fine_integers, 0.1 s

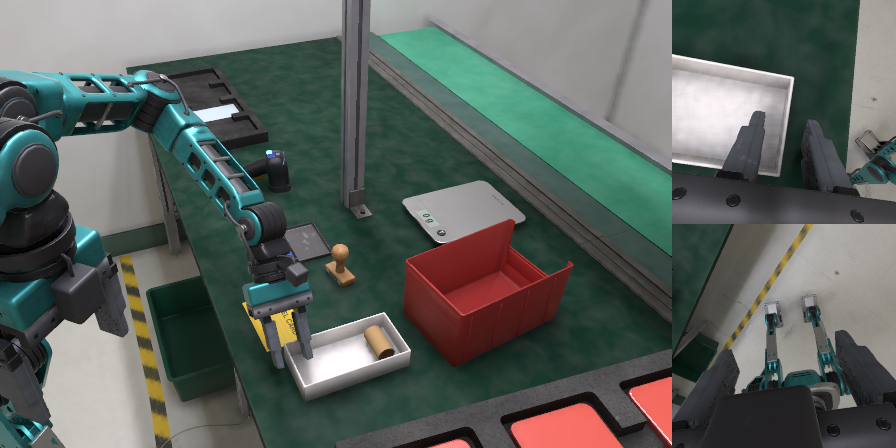R 347 6 1102, 0 0 -100, 0 -100 0, 94. L 399 323 795, 41 -41 -82, -70 -71 0, 36. Camera 701 -245 1533, -30 74 -60, 93 38 0
34688,567,110174,-31415,15,-27,9400,39859,32349,79550,25841,-10569,8188,3641

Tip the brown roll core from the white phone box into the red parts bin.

34689,565,110169,-31415,14,-25,9400,40194,32054,78449,25848,-10583,8200,0
